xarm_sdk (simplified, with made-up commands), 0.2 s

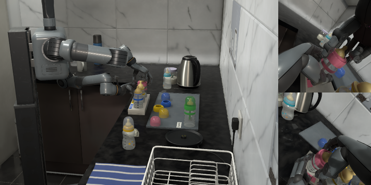R 556 33 116, 0 0 -100, 97 -25 0, 66, tips 17 5 124, 27 88 125, 6 88 125, -13 41 66. L 554 34 65, 90 -36 -26, -37 -93 0, 48, tips 16 -14 124, 26 -79 125, 6 -78 125, -14 -43 56. Base. Camera 138 -1927 727, 19 93 -32, 98 -20 -1
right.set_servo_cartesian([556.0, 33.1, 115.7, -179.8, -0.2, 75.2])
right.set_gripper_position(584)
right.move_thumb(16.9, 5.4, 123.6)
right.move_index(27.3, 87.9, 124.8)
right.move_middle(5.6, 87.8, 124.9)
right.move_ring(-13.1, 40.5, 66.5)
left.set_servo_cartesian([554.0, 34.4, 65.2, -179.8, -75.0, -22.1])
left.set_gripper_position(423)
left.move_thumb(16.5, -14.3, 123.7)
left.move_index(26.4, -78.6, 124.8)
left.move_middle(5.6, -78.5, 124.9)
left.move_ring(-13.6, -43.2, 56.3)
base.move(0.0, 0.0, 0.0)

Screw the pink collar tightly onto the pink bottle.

right.set_servo_cartesian([555.5, 33.0, 115.5, -179.8, -0.8, 102.8])
right.move_thumb(16.8, 5.0, 123.7)
right.move_index(27.6, 87.6, 124.8)
right.move_middle(5.6, 87.6, 124.9)
right.move_ring(-13.4, 40.7, 65.9)
left.set_servo_cartesian([554.1, 34.4, 65.0, -179.8, -74.9, -22.0])
left.set_gripper_position(292)
left.move_thumb(21.8, -58.4, 109.6)
left.move_index(24.5, -54.7, 119.5)
left.move_middle(5.6, -56.2, 117.8)
left.move_ring(-13.5, -43.2, 56.2)
base.move(0.2, 0.0, 0.0)
